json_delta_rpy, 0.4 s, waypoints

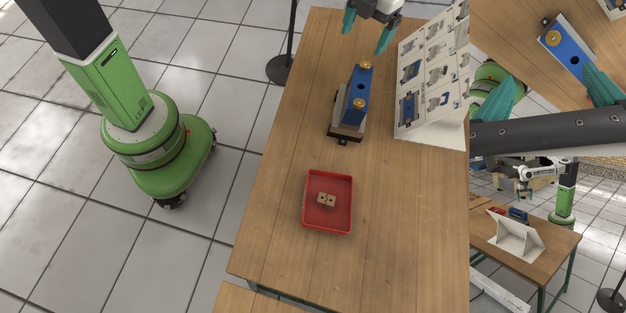R 806 156 1073, 0 0 -100, 89 -46 0, 94. Base. Camera 811 -501 1561, -28 40 -87, 90 43 -8

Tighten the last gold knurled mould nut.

{"done": true}
